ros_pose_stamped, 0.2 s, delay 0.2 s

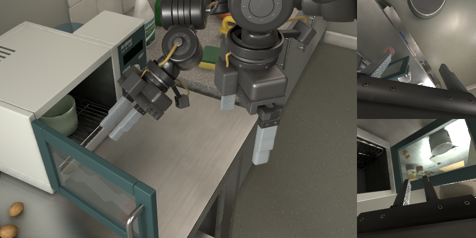R 628 -254 236, 78 23 -59, -29 96 0, 29. L 455 -43 374, 0 0 -100, 0 100 0, 110. Camera 675 359 779, -22 -72 -65, -96 29 0
right_pose: {position: {x: 0.6280, y: -0.2538, z: 0.2357}, orientation: {x: -0.131, y: 0.881, z: 0.066, w: 0.450}}
right_gripper: {position: 0.0287}
left_pose: {position: {x: 0.4552, y: -0.0435, z: 0.3741}, orientation: {x: 0.000, y: 1.000, z: 0.000, w: 0.000}}
left_gripper: {position: 0.1100}

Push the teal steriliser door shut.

right_pose: {position: {x: 0.6336, y: -0.1644, z: 0.2785}, orientation: {x: -0.247, y: 0.870, z: 0.116, w: 0.411}}
right_gripper: {position: 0.0000}
left_pose: {position: {x: 0.4553, y: -0.0431, z: 0.3740}, orientation: {x: 0.000, y: 1.000, z: 0.000, w: 0.000}}
